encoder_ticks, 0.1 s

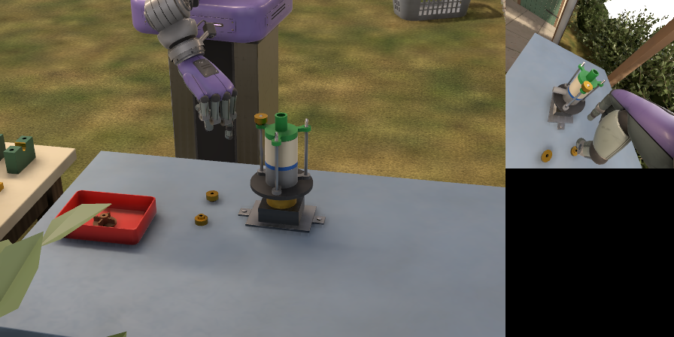R joints -21 86 26 28 -61 -52, 561 284 969, 1 -1 -100, 43 90 0, 19, tips 15 22 122, 15 74 123, 6 36 87, -9 31 78, -18 32 70. Torso joints 702. Base. Camera 1735 777 1561, -83 -30 -47, -33 94 -2
1814,3031,26,2368,1358,1451,19,15,22,122,15,74,123,6,36,87,-9,31,78,-18,32,70,702,0,0,2048

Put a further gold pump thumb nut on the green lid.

1840,3001,35,2429,1314,1304,19,15,21,122,15,74,124,6,36,87,-8,31,78,-18,32,70,702,0,0,2048
